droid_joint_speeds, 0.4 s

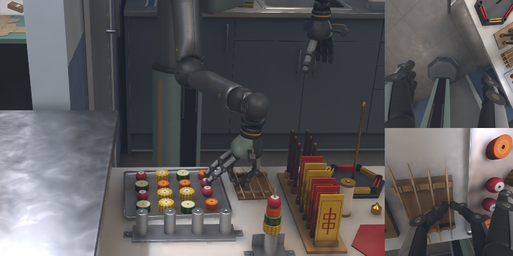R joints 11 14 20 81 8 -100 107, 471 -499 30, -10 -9 -99, -74 -66 13, 0, tips 0 -9 145, 23 96 135, 0 8 147, -23 95 135. L joints 113 -2 -115 93 -63 21 -85, 481 -61 280, 0 0 -100, 0 -100 0, 126, tips 0 76 145, 23 -74 147, 0 -74 147, -23 -74 147. Torso joints 839. Base. Camera 1195 -1807 855, -52 75 -41, 82 57 2

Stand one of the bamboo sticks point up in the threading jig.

[-0.17, 0.01, -0.03, 0.43, 0.05, 0.00, 0.02, 1.00, 0.000, 0.000, 0.000, 0.000, 0.000, 0.000, 0.000, 0.000, 0.000, 0.000, -0.011, 0.009, 0.00, 0.00, 0.00, 0.00, 0.00, 0.00, 0.00, 0.00, 0.000, 0.000, 0.000, 0.000, 0.000, 0.000, 0.000, 0.000, 0.000, 0.000, 0.000, 0.000, 0.000, 0.000, 0.000, 0.000]
